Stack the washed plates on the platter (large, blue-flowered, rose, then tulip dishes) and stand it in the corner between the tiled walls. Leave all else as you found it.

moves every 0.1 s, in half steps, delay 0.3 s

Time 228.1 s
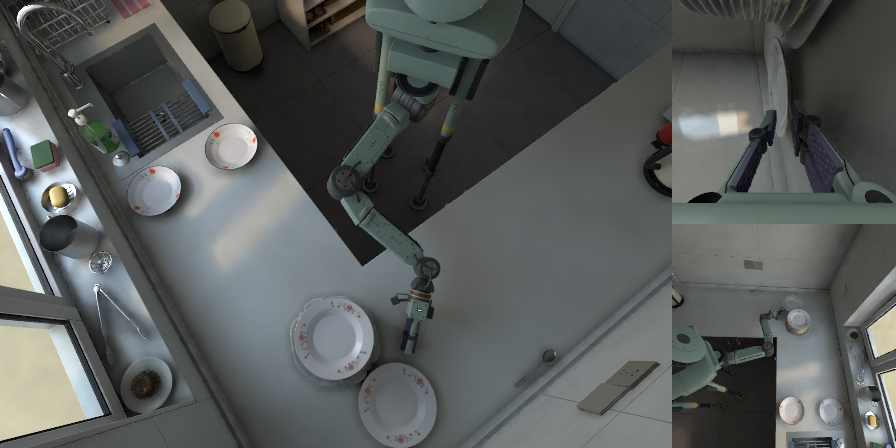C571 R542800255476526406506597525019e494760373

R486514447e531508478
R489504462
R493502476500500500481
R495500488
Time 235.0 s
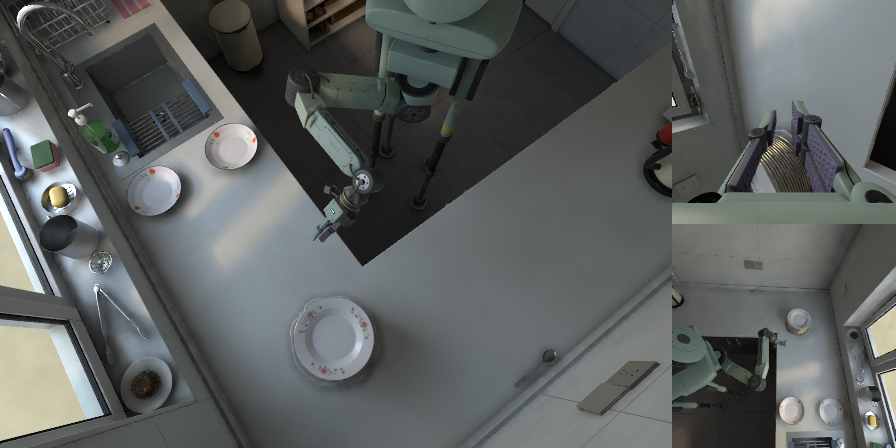C571 R471772341436568465559573533019e465729441

R436512597500538504500e512486557
R441514598501538503500e509498553
R444516597501536503500e507506557
R445518602501536503500e511506559
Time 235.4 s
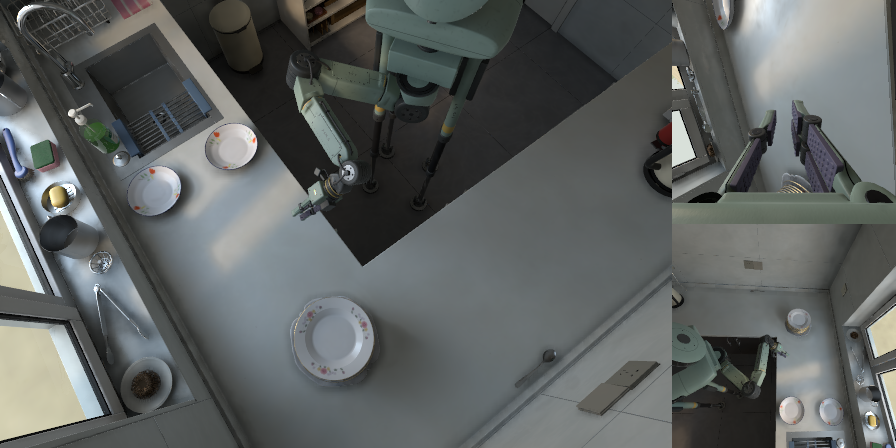C571 R456775361427566483564575516020e466727454

R450518602499534502500e515506563
R451518601499532502500e518508563
R451520601501530503500e519510564
R450522602501528503500e523510566
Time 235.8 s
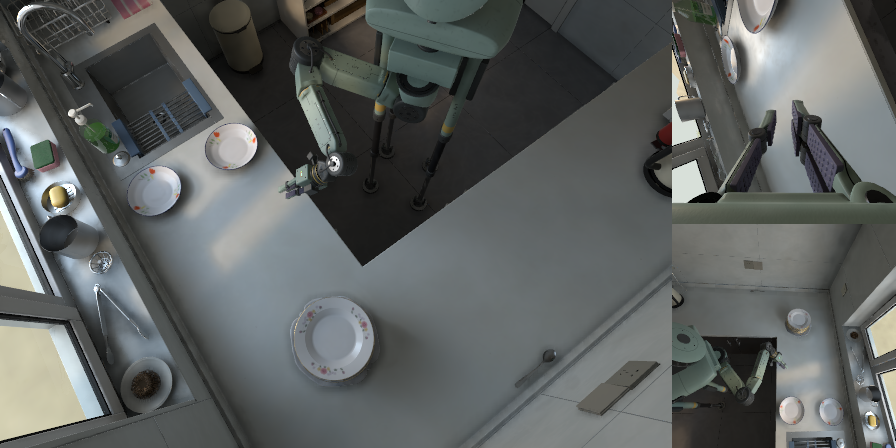C571 R445778382424565502565576499019e468729467

R452524599501524503500e526512565
R451528596499522502500e528514564
R447534590499518502500e529518560
R445538582499514502500e527520554
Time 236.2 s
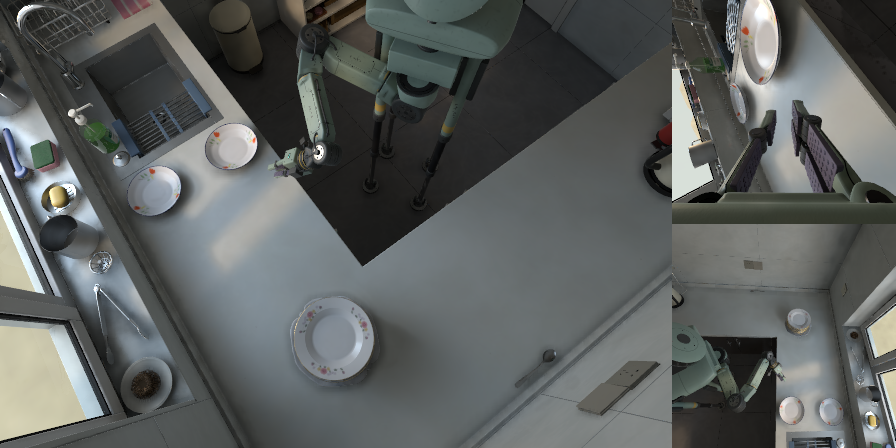C571 R434783403425564517562577486020e473731482

R454540561502508501500
R465536538502504501500
R481522517
R493506505
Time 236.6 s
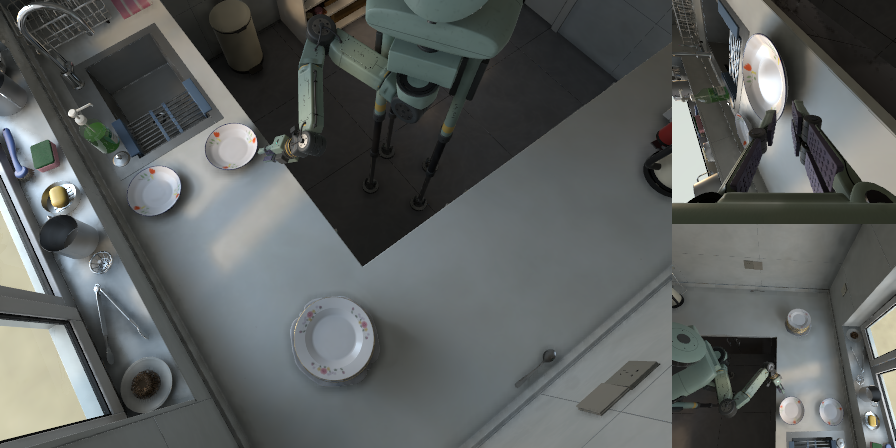C571 R423791420427563525560577480020e478735493

R500500500
hold
hold
hold
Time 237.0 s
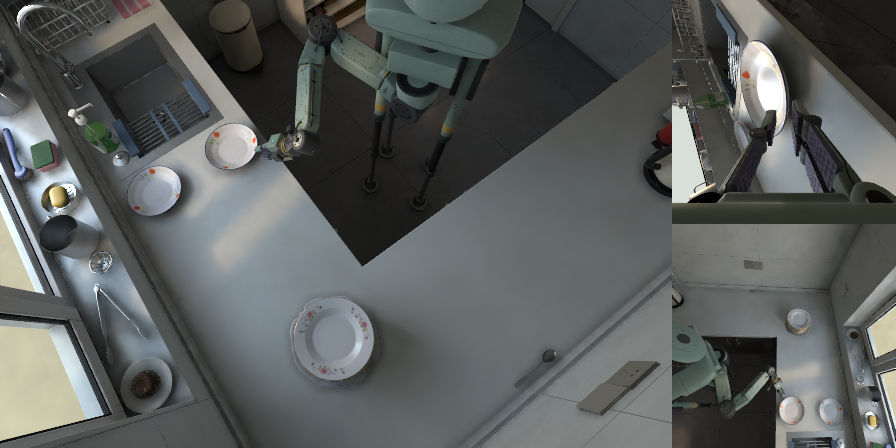C571 R420794422426563525559578480019e478737494

R482522508
R465544517
R457548519
R458536518e499514502
R465524513
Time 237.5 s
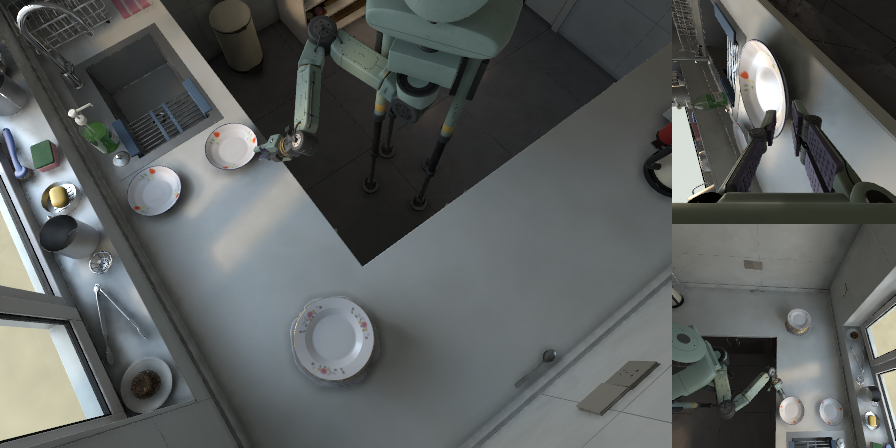C571 R417798423427563526560578480020e478740494

R477514508499500502481
R489506503
hold
R500496500
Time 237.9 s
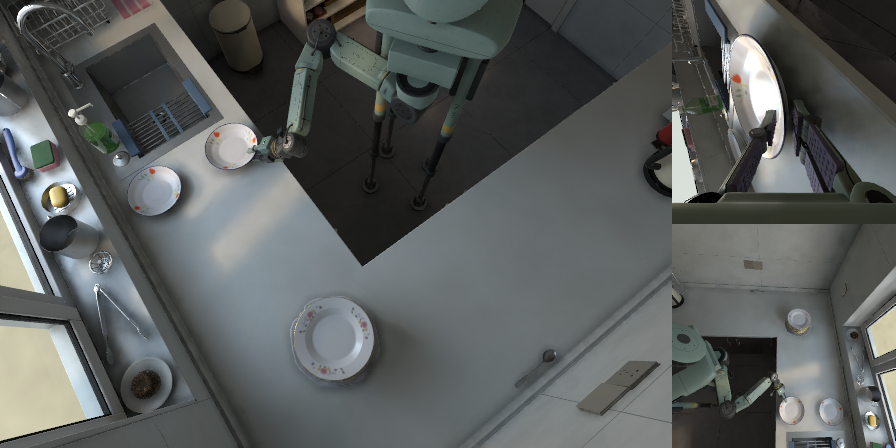C571 R409804426426563526559578479019e478742495

R500492500
R503472495
R509448484502498501500
R521426466502492501500
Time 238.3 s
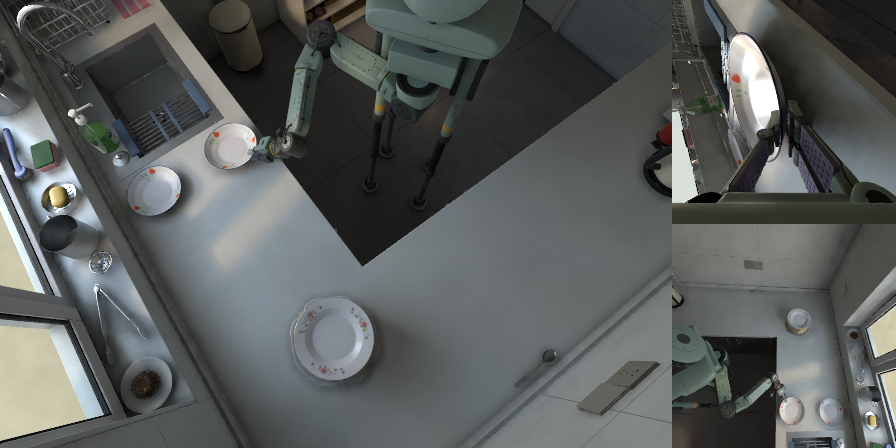C571 R409804426426563525559578479006e478742495

R535418446502486501500e499454481
R544420430501482503500e497450473
R548432422501478503500
R552444415502474501500
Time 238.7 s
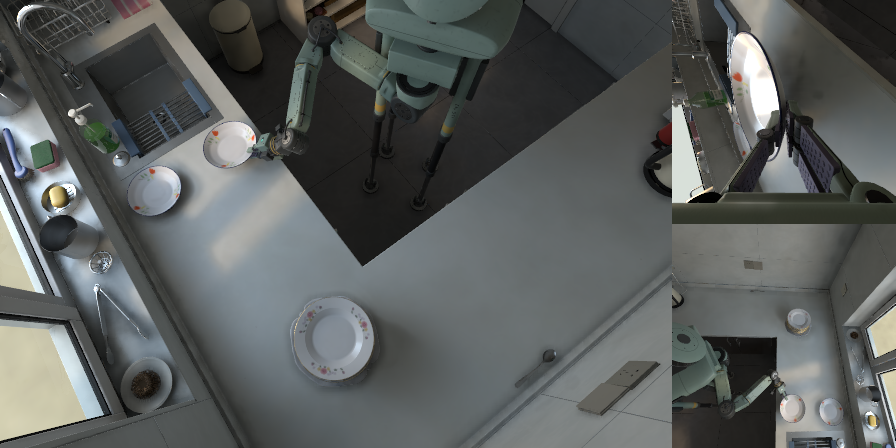C571 R413790420426564522561577483005e478735493

R557448410502468501500
R557456410502466501500e491478472
R556460412502464501500e492478473
R555466414500462500500e493482476
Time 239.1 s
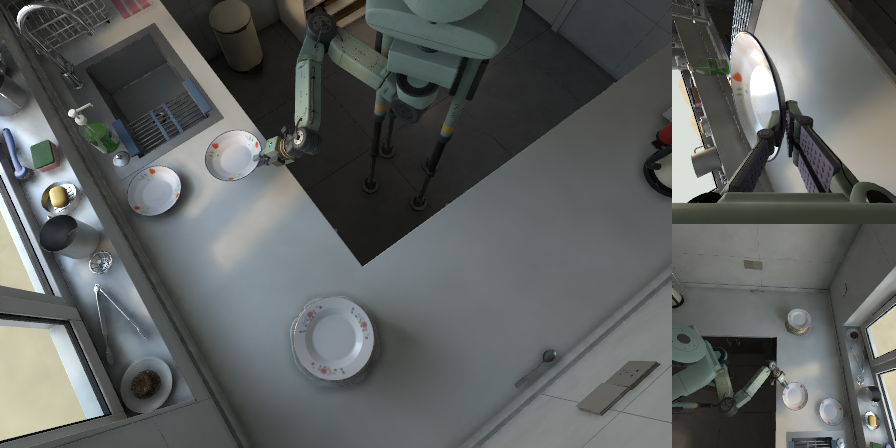C571 R423779405424564510564577493005e477730489

R550470418500460500500e494490478
R550470418500460500500e492494482
R548474422500460500500e491498479
R546476422499460502500e491500479
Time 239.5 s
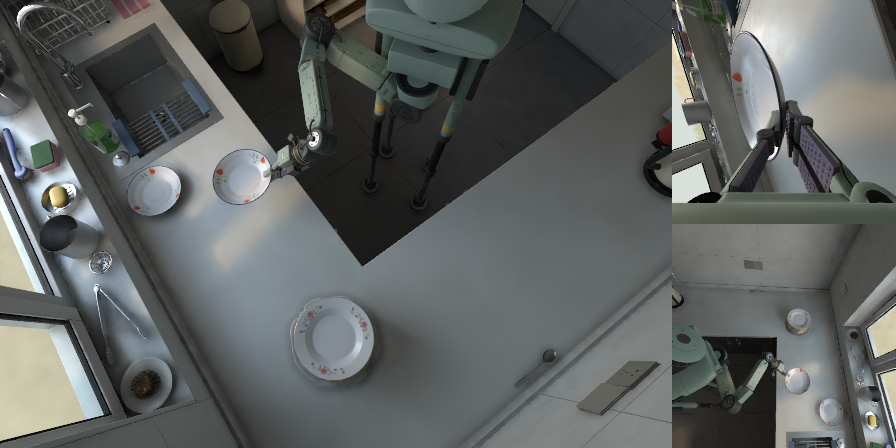C571 R436771384425565487564576513005e475725482

R542480425499462502500e489502478
R540480424500462500500e487504474
R540482424500460500500e487506474
R538482423499460502500
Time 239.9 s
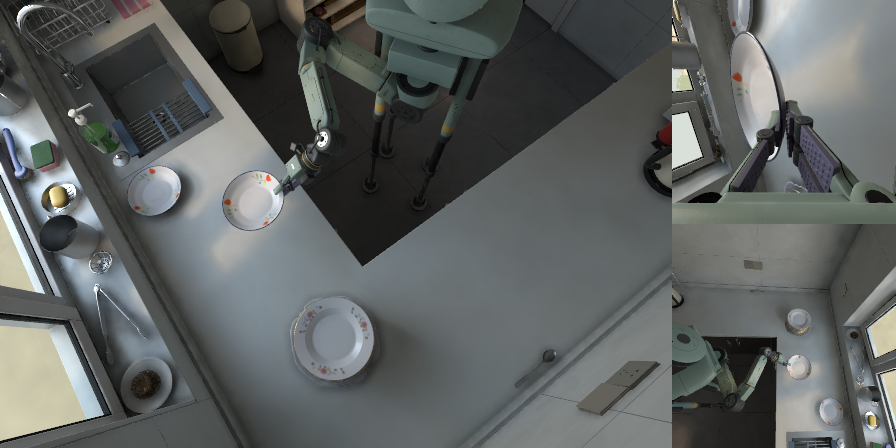C571 R446766368433566467558575532005e473725477

R538484423499462502500
R539484419500462500500
R540486417498462499500
R539488414498460499500e484510450
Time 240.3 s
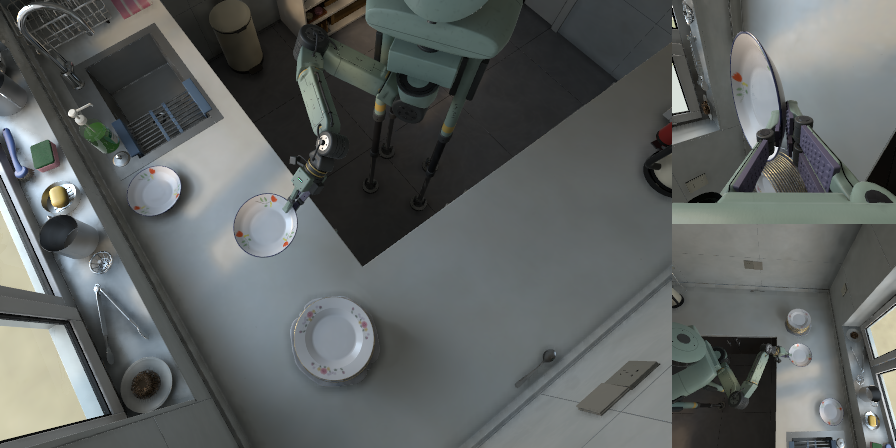C571 R454763354444567452549574546005e471726473

R540490412498462499500e484512443
R541490406498462499500e484512434
R545492399497462501500e486514423
R545492395497464501500e489514414
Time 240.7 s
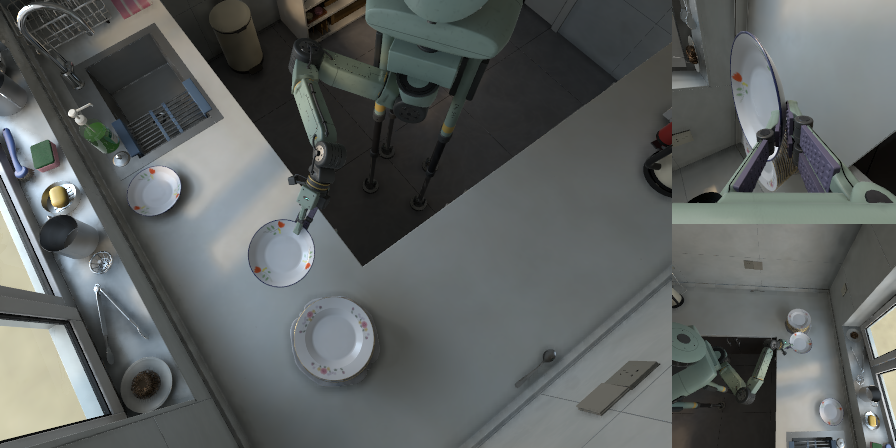C571 R462761336462569439535572560005e467729463

R547494396497468501500e492516411
R547498396498472499500e498516405
R548504394498476499500e505516402
R549510397496480500500e511516403
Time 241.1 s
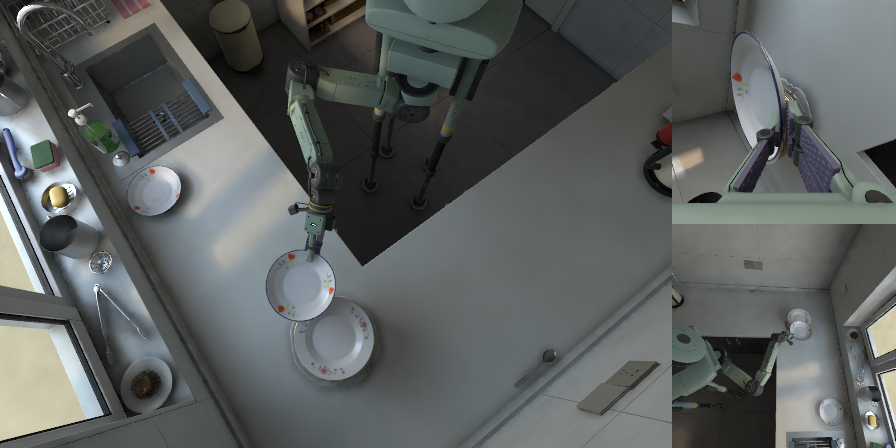C571 R472760314480570431519571568005e464731446

R548514401496484500500e515518408
R538524423497492501500e515516428
R529528443497496501500e512514450
R514520471
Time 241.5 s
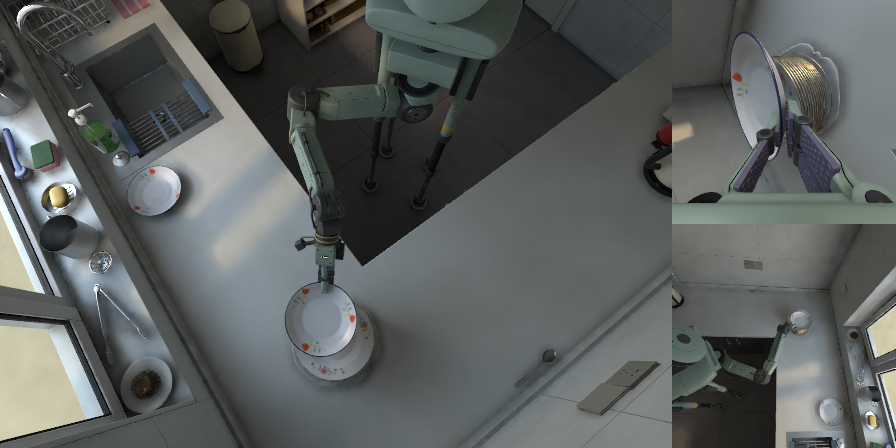C571 R482762293493570429507571570005e465734425

hold
hold
hold
R501512498
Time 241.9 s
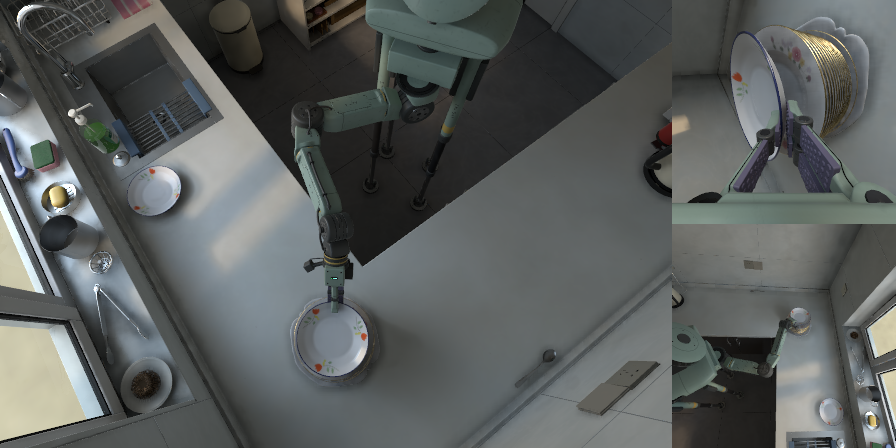C571 R488766282495570429505571570005e468737412

R502524497496500500500
R501524498
R500514500497500501500
R499506502
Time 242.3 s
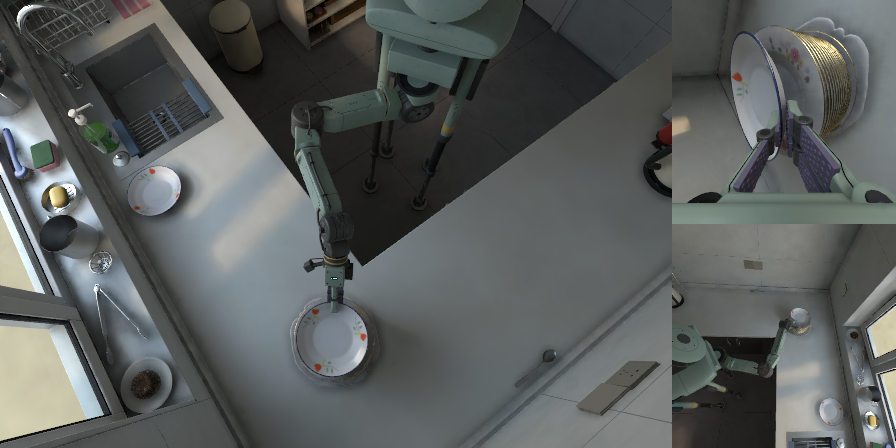C571 R487768282495570429505571570005e468737412

R502506501500500500514
R500504500500500500511
hold
hold
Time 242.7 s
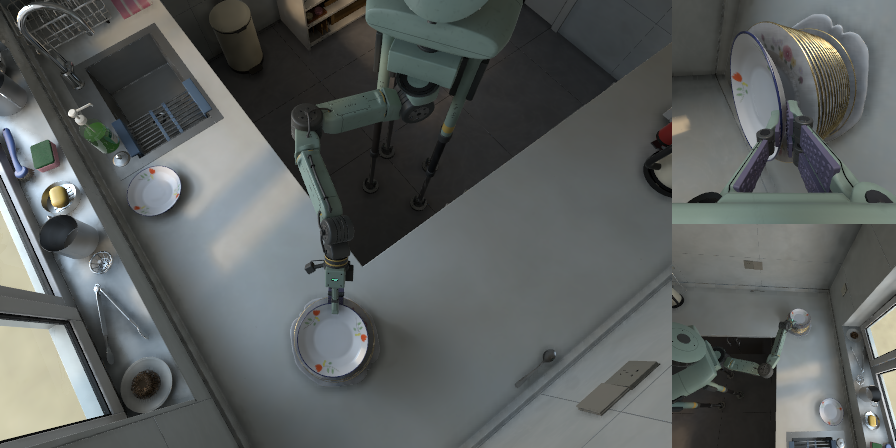C571 R488772282495570429505571570006e468740412

R501498503498500499506
R500494504500500500500
R500490509503500499500
R500490516
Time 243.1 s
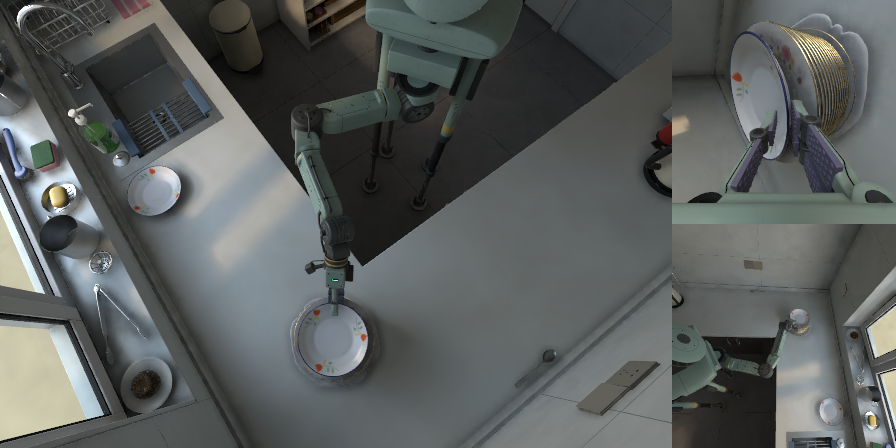C571 R488772282495570428505572570017e468740413

R502492522
R503490527e494486527
R505488532502500501500
R503486548
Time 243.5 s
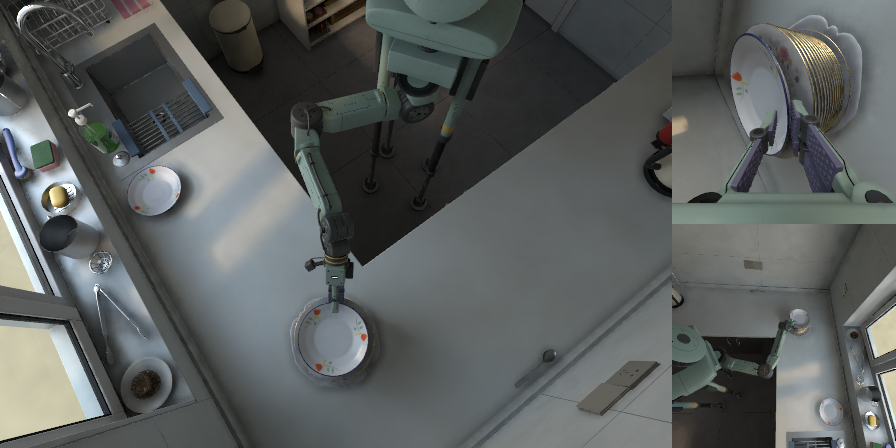C571 R488770284495571429505571570018e467739414

R500484562500500500495
R482486577500504500500
R463492587500508500500e488494587
R442498591500514500500e491496594
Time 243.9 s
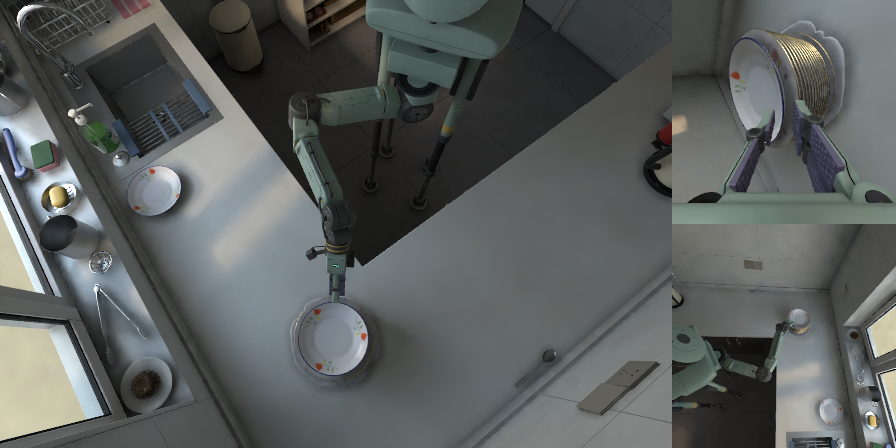C571 R488768293495571430505571571024e466736420

R431502587500518500500e496498594
R425506582500524500500e501498585
R423508581502530501500e504498578
R421506580502534501500e508494571
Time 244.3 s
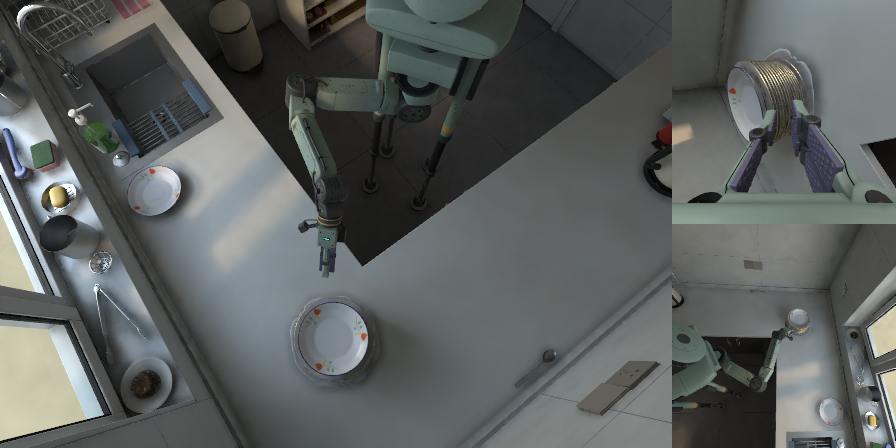C571 R479766311489570429510571569019e463736438

R419508579499536502500e512492564
R422508573499538502500e513488558
R428510567499538502500
R430508564501538503500
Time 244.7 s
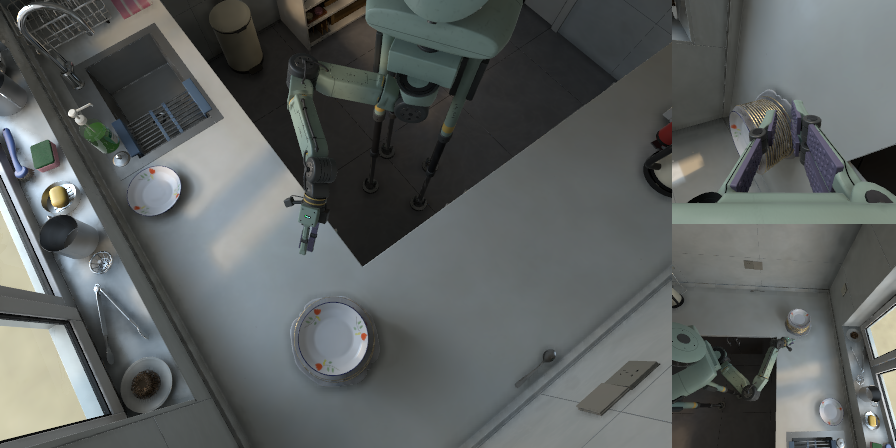C571 R461767329471570434526572564019e464735459

R433508563501538503500
R435508560499540502500
R435510560499540502500e509490521
R435510560501540503500e507488516
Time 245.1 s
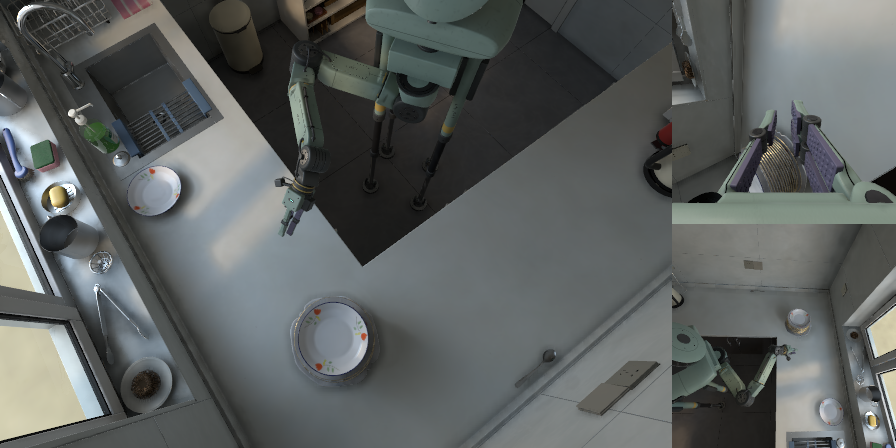C571 R448769342455569443540573556019e466734466

R438510557501538503500e506490510
R439510555499538502500e504494505
R437510556499538502500e503496504
R437510554498538503500e500500500
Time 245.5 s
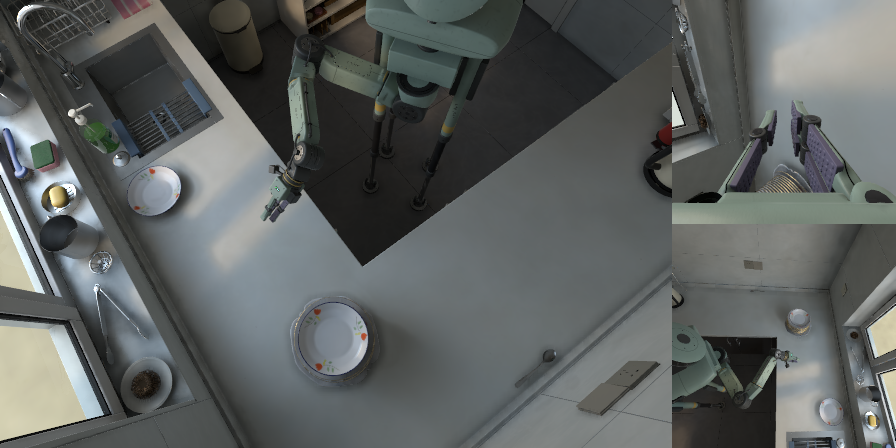C571 R434771354440568457553574542019e468733470

R437512556500538504500e499500497
R438514557501538503500e498500495
R437512556499538502500e497502494
R433514559499538502500e496504491
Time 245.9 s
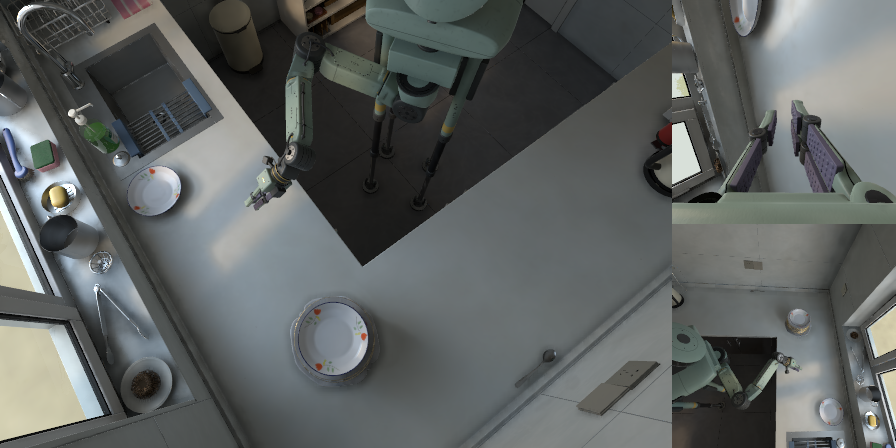C571 R420773366429566475561575525019e468732472

R432516560499538502500e494508490
R428518563501538503500e493510487
R426520566501538503500e492514486
R423522567498538503500e492516486
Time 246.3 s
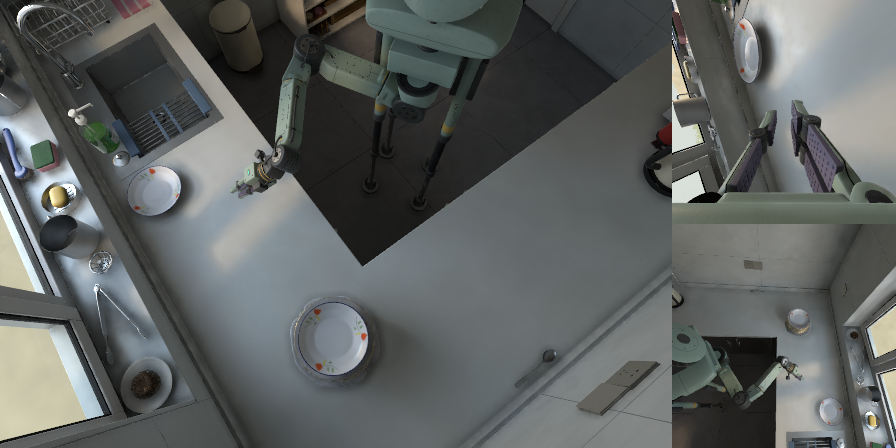C571 R404776380424565497565576505019e468733470

R420524570498536503500e492520486
R418528569499532502500e492522486
R420532565499528502500e489528482
R421538563499522502500e489526482
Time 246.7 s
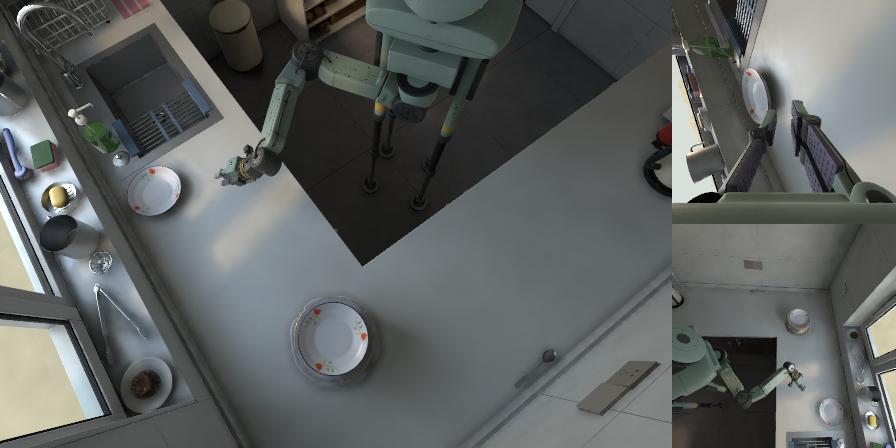C571 R390780392425564515563577488019e466736468

R429542554499516502500
R455528535501510503500
R485510510
hold
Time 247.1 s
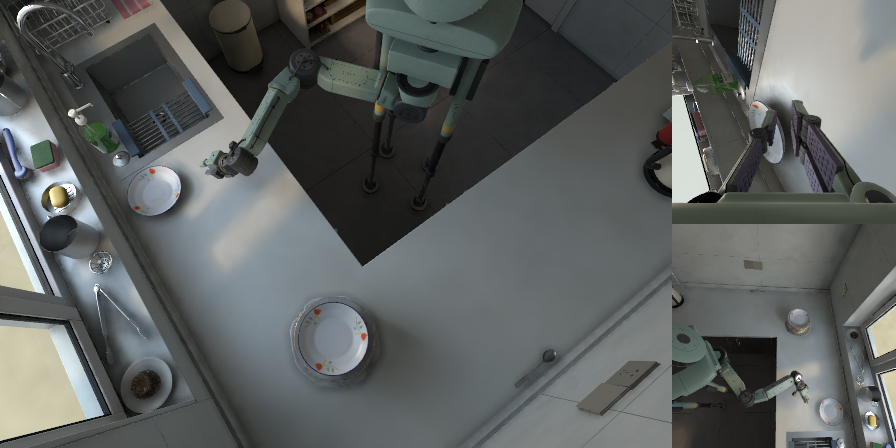C571 R371789407429564530559577475019e464743464

R500498500
R496502503
R486516508
R475528516
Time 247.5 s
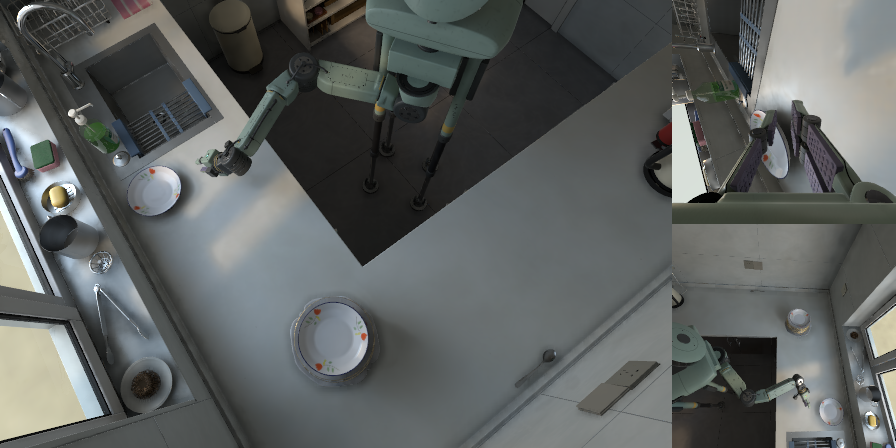C571 R369790408429563531558578475019e464744463

R480524512
hold
R501500498500500500500
hold
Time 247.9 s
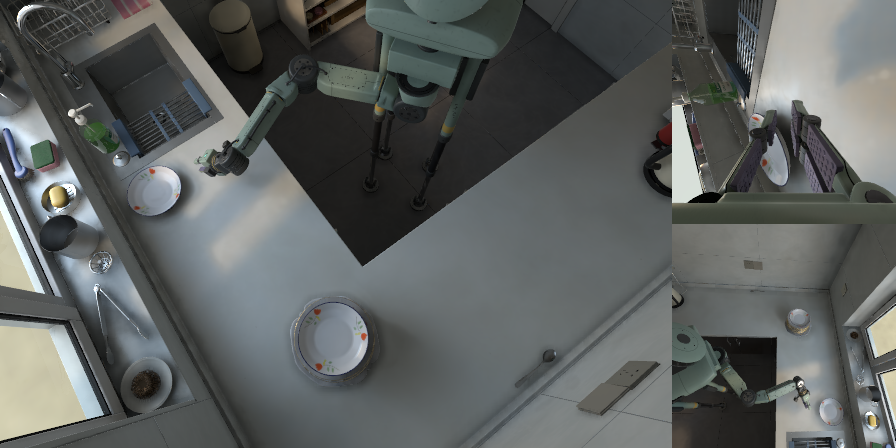C571 R366794411429563532558578474019e463746463

B501499501
B508495505
B521488512
B534480520
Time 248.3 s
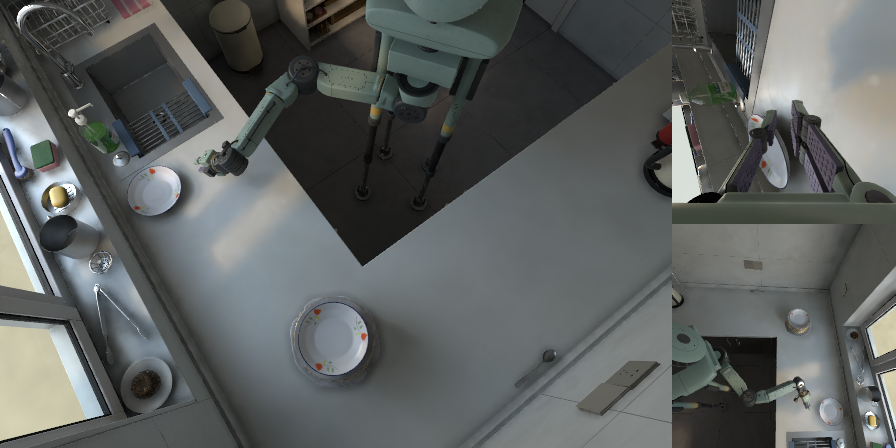C571 R365794411429563532558578474019e463747463

B541476524
B541476524
B532481518
B517489510
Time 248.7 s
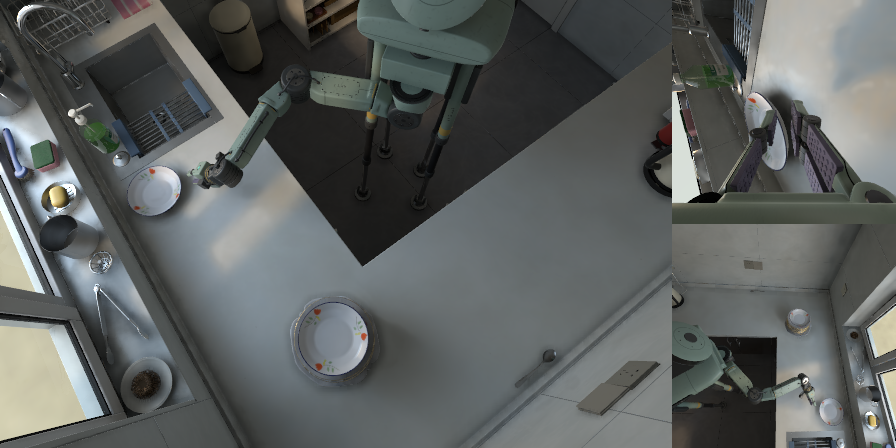C571 R359794391427563528559578478019e454747449

hold
hold
hold
hold
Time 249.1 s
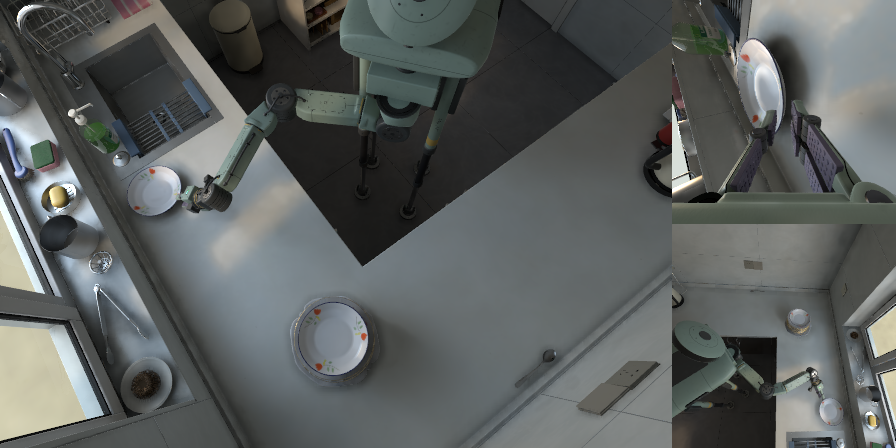C571 R354795377427563525560578480019e447747438

hold
hold
R480520507501500503500
R462538515
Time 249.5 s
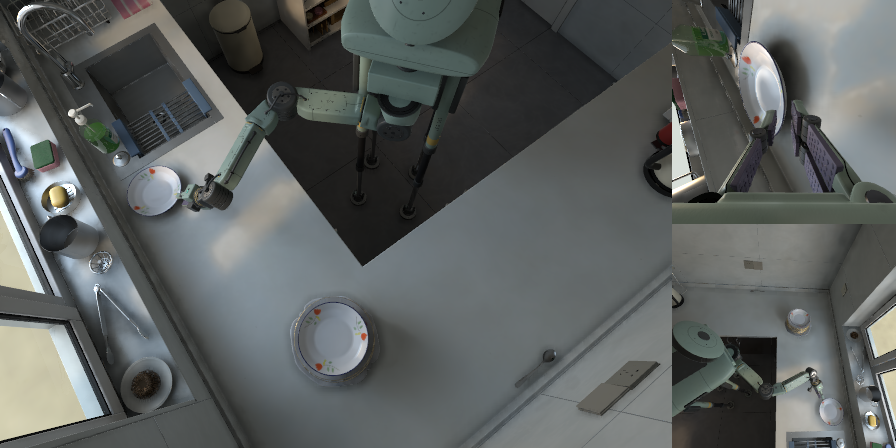C571 R354794378427563525560578480019e447747439

R453542519501500503500
R457532515
R466522511
R477516508500500500482
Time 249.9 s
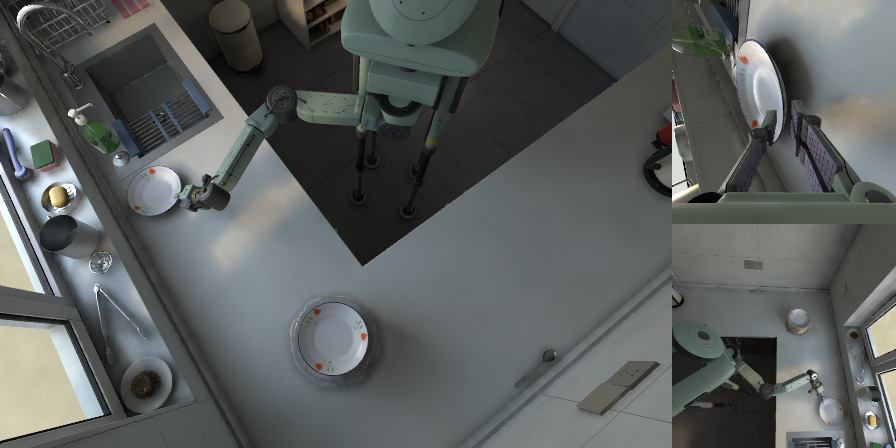C571 R348800381426562526559578480019e447751437

R488506505
hold
R498498499
R500494500
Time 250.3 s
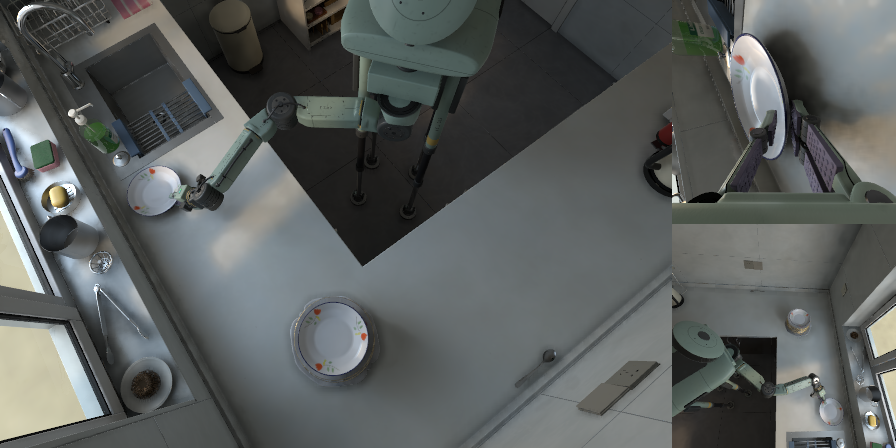C571 R343804382426562526558579480013e446754435

R505470496
R511444492e503468506
R526422482501496503500e505448512
R543414472501490503500
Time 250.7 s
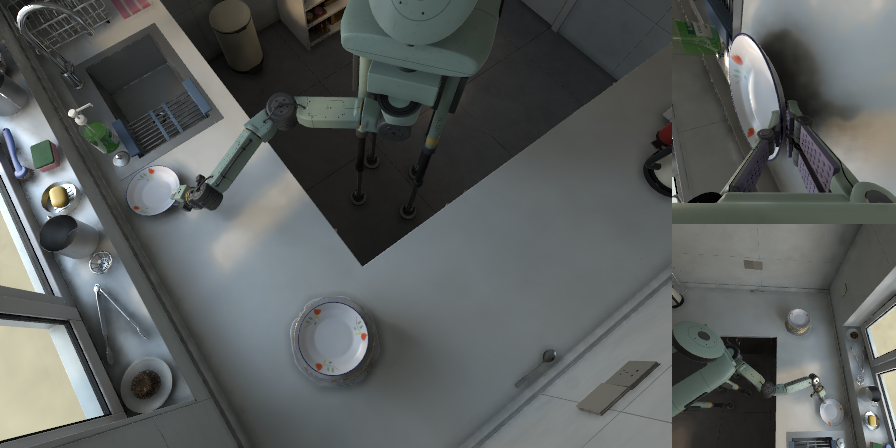C571 R343803382426563526559578480005e446754434

R561414461502486501500
R571424455502482501500
R578434450503480499500
R581442449503478499500e512460523
